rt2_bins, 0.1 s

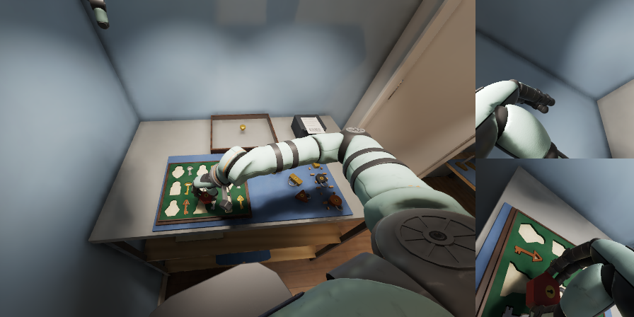R 387 -55 76, -1 -1 -100, 67 75 -1, 33, tips 13 16 104, 21 62 106, 5 62 105. L 479 27 515, 13 15 -98, -98 -10 -15, 81, tips 13 10 103, 18 -89 104, 3 -90 105. Base. Head -22 45. Camera 110 -32 563, 60 -27 -76, -38 -93 3

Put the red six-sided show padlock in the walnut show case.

0 132 150 127 128 128 121 195 128 128 128 128 128 128 128 128 128 128 128 128 128 128 128 0 128 128 128 128 128 128 128 128 128 128 128 128 128 128
